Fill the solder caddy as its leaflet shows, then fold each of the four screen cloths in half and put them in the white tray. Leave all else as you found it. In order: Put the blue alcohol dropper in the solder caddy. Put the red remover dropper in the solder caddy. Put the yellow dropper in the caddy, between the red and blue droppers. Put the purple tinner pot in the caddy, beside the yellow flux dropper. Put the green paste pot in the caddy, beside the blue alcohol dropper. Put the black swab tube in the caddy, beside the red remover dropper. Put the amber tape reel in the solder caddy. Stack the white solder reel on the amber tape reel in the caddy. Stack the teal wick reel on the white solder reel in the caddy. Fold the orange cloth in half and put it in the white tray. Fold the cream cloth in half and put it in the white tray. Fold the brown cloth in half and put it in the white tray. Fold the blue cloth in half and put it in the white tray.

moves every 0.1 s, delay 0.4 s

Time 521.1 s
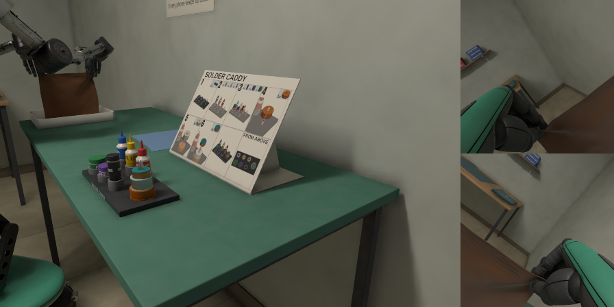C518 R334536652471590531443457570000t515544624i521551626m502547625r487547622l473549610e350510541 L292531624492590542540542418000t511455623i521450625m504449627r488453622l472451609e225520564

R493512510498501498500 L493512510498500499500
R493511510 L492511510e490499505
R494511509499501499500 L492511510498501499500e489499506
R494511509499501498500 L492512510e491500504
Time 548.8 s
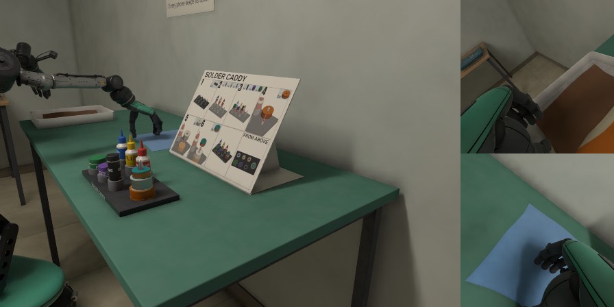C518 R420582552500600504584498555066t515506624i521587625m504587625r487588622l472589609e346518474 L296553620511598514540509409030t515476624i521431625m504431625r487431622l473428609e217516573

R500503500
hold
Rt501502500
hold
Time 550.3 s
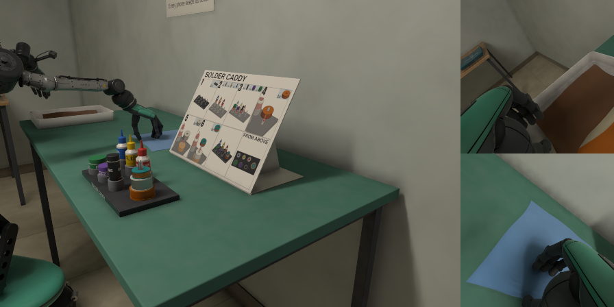C518 R422584553500600504584498555026t516534621i521570624m504579624r487580622l473579611e347518476 L296553619511598514540509409030t515476624i521431625m504431625r487431622l473428609e217516573

R502501500t498479506i500510503m500502502r500503500l500502499
R502501501t499486504i500506502m500500502r500501500l500500499
R502502501l500499500
R502502501t500497501i500498500m500499501r500496500l500497500
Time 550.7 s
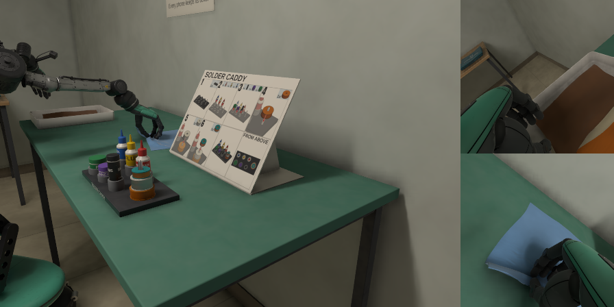C518 R423584554501600504584497555011t517541619i521563623m504570624r487570622l472572610e348518477 L296553620511598514540509409030t515476624i521431625m504431625r487431622l473428609e217516573

R502503501t500502500r500493500l500494500
R502503501t501512497i500493498m500498499
R503503501t502525493i500488497m500495498
R504503502t503534487i499484495m500492497l500498500
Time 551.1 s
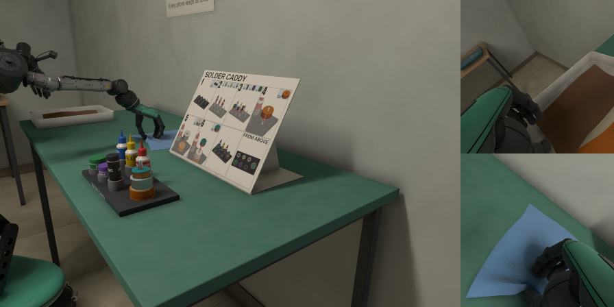C518 R424584554501600504584497555028t515527624i521570625m504569625r487571622l472572609e349518477 L296553620511598514540509409030t515476624i521431625m504431625r487431622l473428609e217516573

Rt502523490m500493498r500498500l500498500
Rt501511496i500492498r500497500l500496500
Rt501505498i500495499m500497500r500497500
Rt500500501i500497500m500498501r500497500l500497500
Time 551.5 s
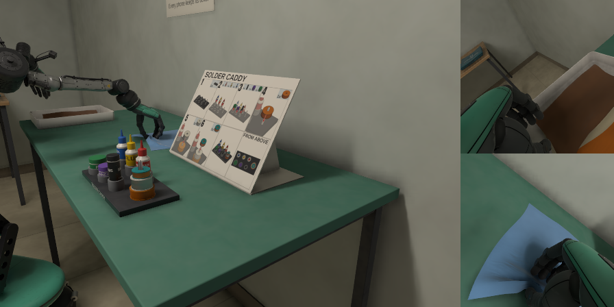C518 R425584555500600504584498555005t517542620i521560623m504565624r487564622l472567609e349518478 L296553619511598514540509409030t515476624i521431625m504431625r487431622l473428609e217516573

Rt499497502i500498500m500499501r500497500l500497500
Rt499495502i500499500
Rt499495502i500500501r500498500
Rt500495502i500501501m500500501l501499500
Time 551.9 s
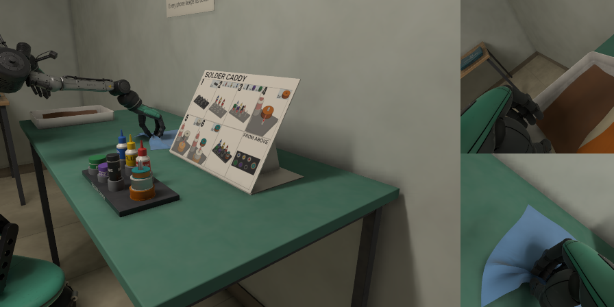C518 R425584555500600504584498555001t517546620i521560624m504562623r487562622l472563609e350518479 L296553620511598514540509409030t515476624i521431625m504431625r487431622l473428609e217516573

Rt500495502i500502501m500501501
Rm500500501r500499500l500499500
hold
Rt500497501
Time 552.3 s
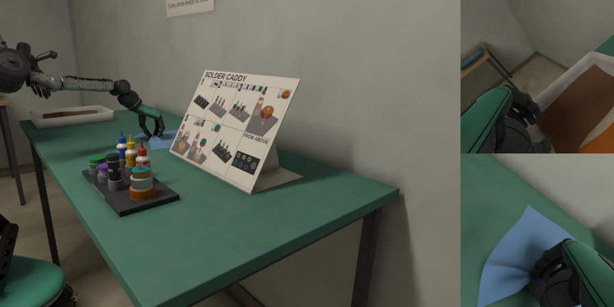C518 R426584555501600504584497555004t516541622i521559624m504561624r487559622l472561609e350518479 L296553620511598514540509409030t515476624i521431625m504431625r487431622l473428609e217516573

Rr500499500l500499500
R500502500t500496501r500501500l500501500
Ri500499501m500499501r500502500l500503500
R500502500t500501500i500499500m500501500r500500499l500500501
R500502500t501509497i500496498m500499499
Rt502521492i500490496m500495498r500498500l501497500
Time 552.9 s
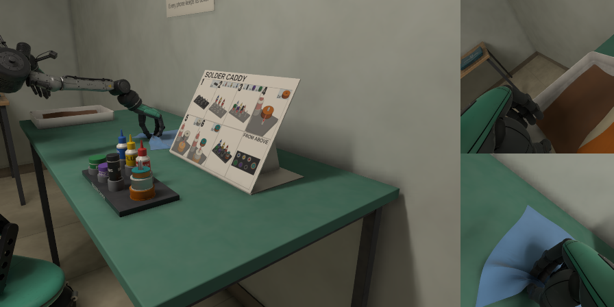C518 R426584555501600504584497555008t516538623i521561625m504561625r487557622l472559609e350518479 L296553620511598514540509409030t515476624i521431625m504431625r487431622l473428609e217516573

R501502500t504531485i499484494m500492497
hold
Rr500499500
Rt504526486m501492497r500499500l500499500
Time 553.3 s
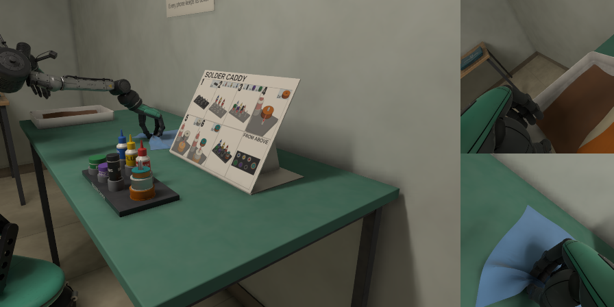C518 R426584555500600504584498555004t516540622i521558624m504560624r487558621l472560610e350518479 L296553619511598514540509409030t515476624i521431625m504431625r487431622l473428609e217516573

Rt504527486i500485494r500498500
Rl500499500
Rl500499500
Rm500491497
hold
Ri501484494
hold
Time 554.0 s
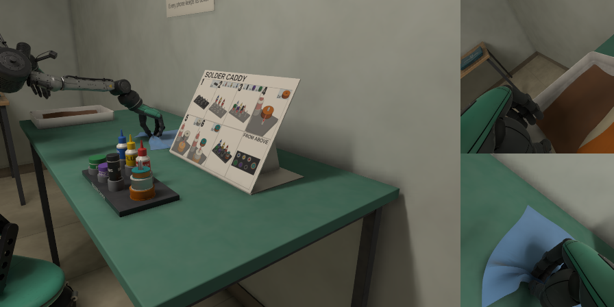C518 R426584555500600504584497555000t515543622i519557624m504559624r487555622l473557609e350518479 L296553620511598514540509409030t515476624i521431625m504431625r487431622l473428609e217516573

Rt504527485r500499500l500499500
Rt503528485
hold
Ri498484493
Rm501491497
R500501500i499483493
R500498499
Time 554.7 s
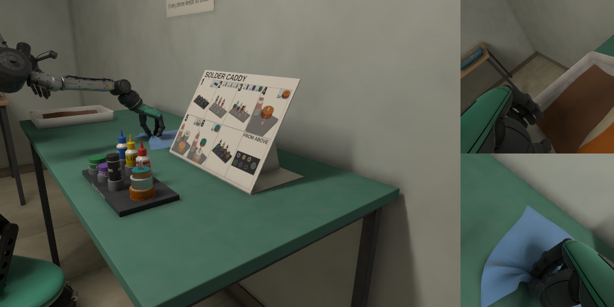C518 R426584555501600504584497555000t516543622i522557625m504559624r487554622l473556609e350518479 L296553620511598514540509409030t515476624i521431625m504431625r487431622l473428609e217516573

R499495500
R500492501m500491496r500499500
R500488502l500499500
R499484503
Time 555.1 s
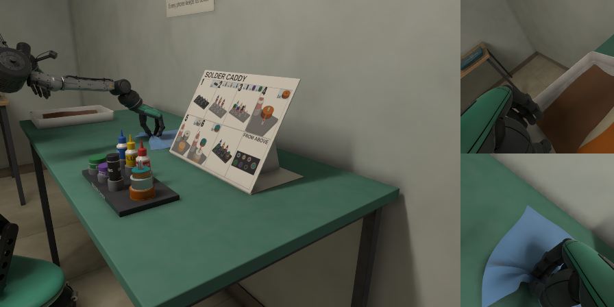C518 R426584555501600504584497555000t516543622i520557625m504559625r487554622l473556609e350518479 L296553620511598514540509409030t515476624i521431625m504431625r487431622l473428609e217516573

R498482504
R498480505
R498479505
R497479505
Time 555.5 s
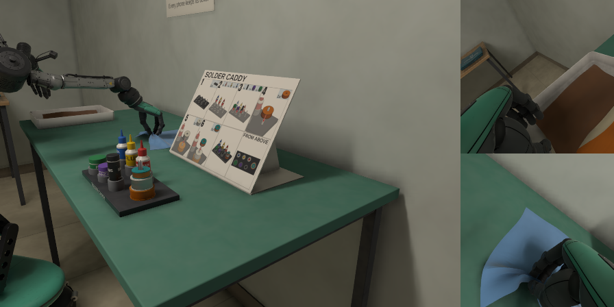C518 R426581556500600504584498555000t516543622i521557625m504558625r487553622l473556609e350518478 L296553620511598514540509409030t515476624i521431625m504431625r487431622l473428609e217516573

R497481505
R497483505
R498488504
R499494501
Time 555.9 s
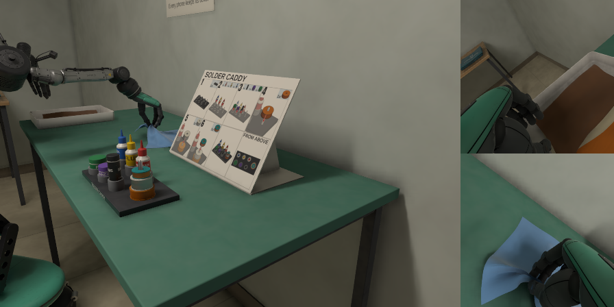C518 R425572558500600504584498554000t516543622i521557625m504558625r487553622l473555609e351517477 L296553620511598514540509409030t515476624i521431625m504431625r487431622l473428609e217516573

hold
hold
hold
hold
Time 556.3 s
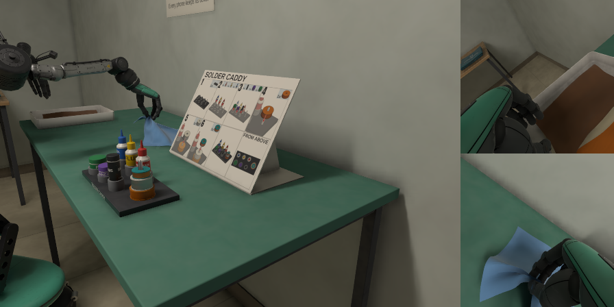C518 R424566560500600504584498554000t516543622i521557625m504558625r487553622l473555609e352516477 L296553620511598514540509409030t515476624i521431625m504431625r487431622l473428609e217516573

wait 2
R499498501 L500499500500501499500t500505500i500495500m500495500r500495500l500495500
R498496502 L500498500
R497491503501499499500 L499496500501502498500
R496487504e502497496 L498495500501503497500
R494483506502498498500 L498494500501504495500
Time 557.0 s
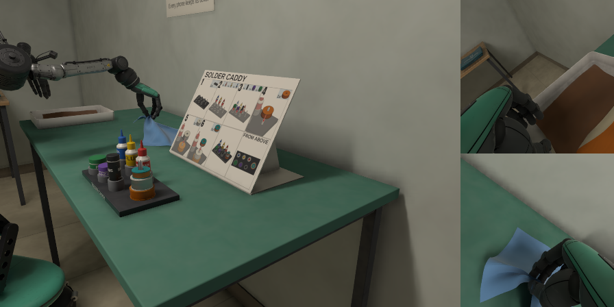C518 R424566560500600504584498555000t516543622i521557625m504558625r487553622l473555609e352516477 L296553620511598514539509409030t515476624i521431625m504431625r487430622l473428609e217516573

R493480508502497498500 L497493500501505495500
R491478509502497499500 L497491499502506494500
R490476510503497499500 L498490500502505493500
R489476511503496498500 L498491500501505493500
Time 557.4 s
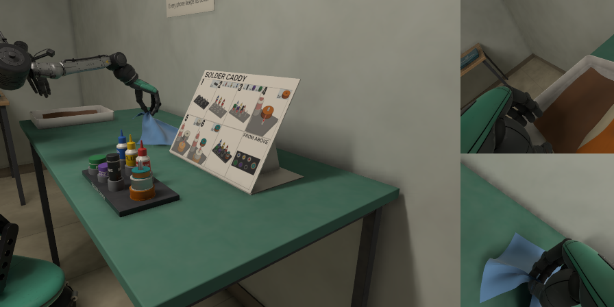C518 R422560562502600506583495556000t516543622i521557625m504558625r487553622l473555609e352515476 L296551620516598515536508407040t515480624i521426625m504426625r487426622l473424609e213516574

R489477511503496498500 L497491500501506493500
R489478512503496499500 L497491500501506493500
R488479512502496499500 L498491500501505493500
R487479512502495498500 L498491500501505493500
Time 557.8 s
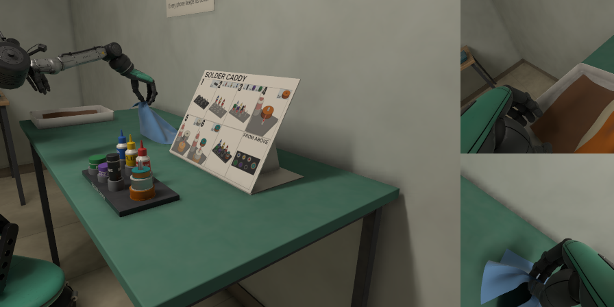C518 R419552566504600509580491559000t516543622i521557625m504558625r487553622l473555609e353515475 L295547620525595515530507405040t515481624i521426625m504426625r487426622l473424609e208516574

R486480513503495498500 L498491499501505493500
R485480512503495499500 L498492499501505493500
R484481512503494499500 L498492500500505493500
R483482511503494499500 L499491501500505493500
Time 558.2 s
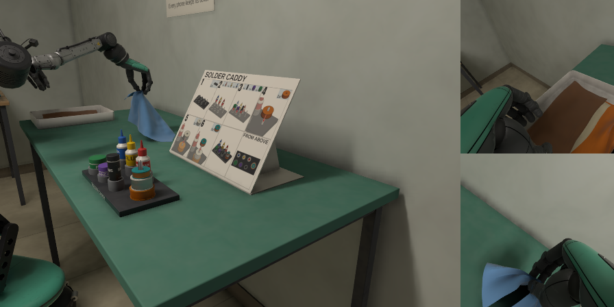C518 R414543571506599513576487564000t516543622i521557625m504558625r487553622l473555609e354514475 L295543619536592514522506403040t515481624i521426625m504426625r487426622l473424609e200516573

R482483511503494499500 L499491500500505493500e484495501
R481483511503494499500 L498492500500505493500
R481483510502494499500 L498492500500505492500
R480485510502494499500 L498492500500505492500
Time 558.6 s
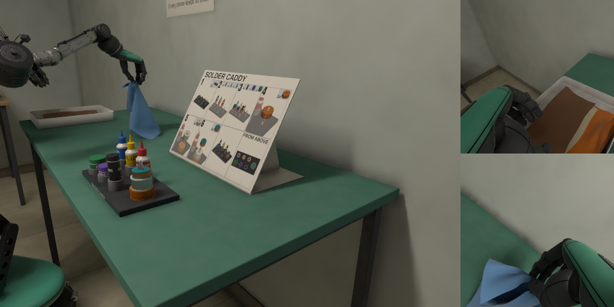C518 R407533577507598518570482570000t517543622i521557625m504558625r487553622l473555609e355514476 L294539619548587511514505401040t515481624i521426625m504426625r487426622l473424609e192515572

R479486510502494499500e504497500 L499492500500505493500
R479487511503494499500 L499493500500505493500
R479488511503493499500 L499493500500505492500
R478490511502493500500 L498493501499504492500
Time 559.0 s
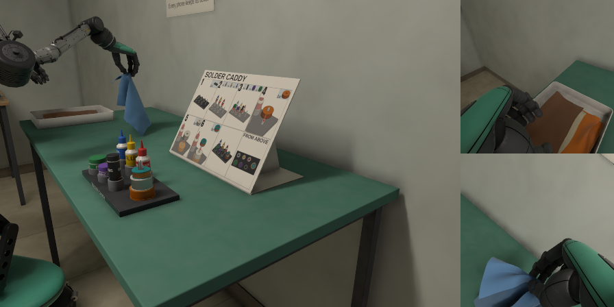C518 R398526582507597522563479575000t517543622i521558625m504558625r487553622l473555609e355514477 L294536619558581507508504400040t515481624i521426625m504426625r487426622l473424609e186514572

R476491512502493500500t503528485 L499492501499504492500
R477492512502493500500 L499493500499505493500
R477493512501492500500 L499493500499505493500
R476493511501492500500m501491496 L499493500499504492500
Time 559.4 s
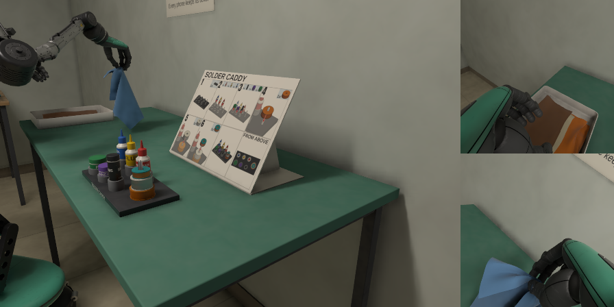C518 R390522586506596526556475579000t517543622i521558625m504558625r487553622l473555609e356513477 L294533619565576503501503400040t515481624i521426625m504426625r487426622l473424609e182512571

R476494511502492500500 L499494500499504492500
R476495511502493500500 L499494500499504492500
R476495511502493500500 L499494501499504492500
R475495510502492501500 L499494501499504493500
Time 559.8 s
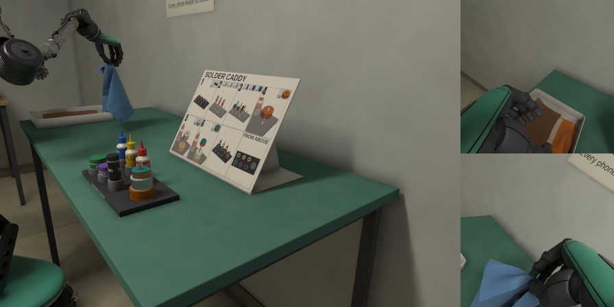C518 R379518592503596528546473585000t517543622i521558625m504558625r487553622l473555609e359513481 L294529619574567497494502400040t515481624i521426625m504426625r487426622l473424609e176510569

R475496510501492501500 L499494500498505493500
R476497510501493500500 L499494500498504493500
R478498509501493500500 L500494500499504493500
R482499507501494501500 L499495500499503494500
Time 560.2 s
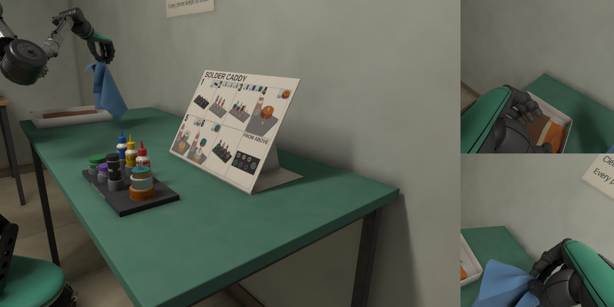C518 R368516597500595531536471589000t517543622i521558625m504558625r487553622l473555609e360513483 L294526619581558491488501401040t515481624i521426625m504426625r487426622l473424609e173509569

R486499506501496501500 L499496500499502495500
R490499504501497501500 L500498500499501497500
R494499502 L500499500500501498500
L500499500500501499500
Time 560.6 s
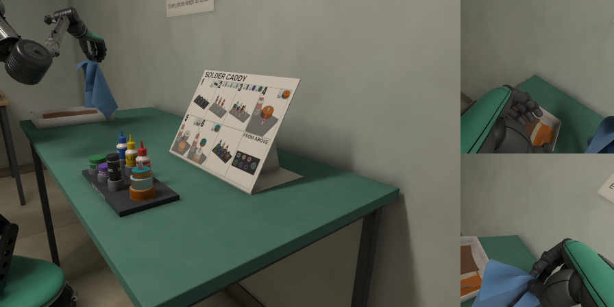C518 R359516601496595532528470591000t518543622i521558625m504558625r487553622l473555609e361513487 L294523619585550485482500402040t515481624i521426625m504426625r487426622l473424609e170506569

R499500500
hold
hold
hold
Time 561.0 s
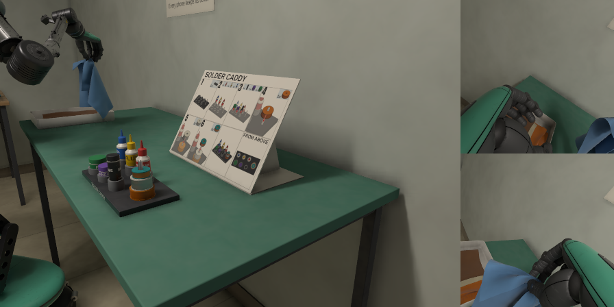C518 R356515603495594533525470592000t518543622i521558625m504558625r487553622l473555609e361513488 L294523619587547483481500402040t515481624i521426625m504426625r487426622l473424609e169506569

hold
hold
hold
hold
